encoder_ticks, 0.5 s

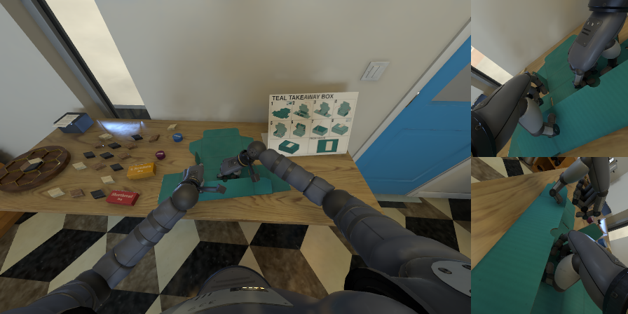R joints 41 22 -53 82 68 -64 -55, 532 -24 -5, 15 2 -99, 1 100 2, 6, tips 17 33 102, 18 63 103, 6 43 71, -10 41 63, -21 40 57. L joints 16 24 -45 118 -12 -76 51, 501 93 47, 28 -1 -96, -96 1 -28, 28, tips 15 -18 106, 16 -77 108, 6 -43 74, -10 -40 66, -22 -39 60. Torso joints 786. Base. Head -6 49. Camera 123 -8 615, 65 -7 -75, -11 -99 0
2513,2294,1450,2977,2824,1324,1427,6,17,33,102,18,63,103,6,43,71,-10,41,63,-21,40,57,2228,2320,1534,3390,1916,1184,2633,28,15,-18,106,16,-77,108,6,-43,74,-10,-40,66,-22,-39,60,786,0,0,2048,1978,2606

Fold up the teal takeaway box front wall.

2507,2287,1444,2945,2824,1330,1405,11,18,28,106,17,65,107,6,43,70,-10,41,63,-21,40,56,2250,2309,1538,3341,1939,1198,2630,27,15,-18,105,16,-77,108,6,-44,75,-10,-40,67,-21,-39,60,785,0,0,2048,1978,2606
